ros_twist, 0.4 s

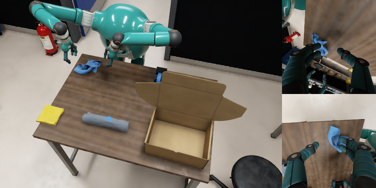R 418 -216 160, -6 0 -100, -100 0 6, 52, tips 0 -35 146, 12 34 147, -12 34 146. L 375 9 149, -7 -41 -91, 89 38 -25, 42, tips 0 31 146, 12 -29 147, -12 -30 147. Base. Camera 1321 470 1184, -58 -15 -80, -25 97 1

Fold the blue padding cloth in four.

right_twist: {linear: {x: 0.000, y: 0.000, z: 0.000}, angular: {x: 0.00, y: 0.00, z: 0.00}}
right_gripper: {position: 0.053}
right_thumb: {thumb_x: 0.000, thumb_y: 0.000, thumb_z: 0.000}
right_index: {index_x: 0.000, index_y: 0.000, index_z: 0.000}
right_middle: {middle_x: 0.000, middle_y: 0.000, middle_z: 0.000}
left_twist: {linear: {x: -0.013, y: -0.015, z: -0.023}, angular: {x: -0.28, y: 0.21, z: 0.45}}
left_gripper: {position: 0.039}
left_thumb: {thumb_x: 0.000, thumb_y: -0.003, thumb_z: 0.000}
left_index: {index_x: 0.000, index_y: 0.003, index_z: 0.000}
left_middle: {middle_x: 0.000, middle_y: 0.003, middle_z: 0.000}
cmd_vel: {linear: {x: 0.000, y: 0.000}, angular: {z: 0.000}}
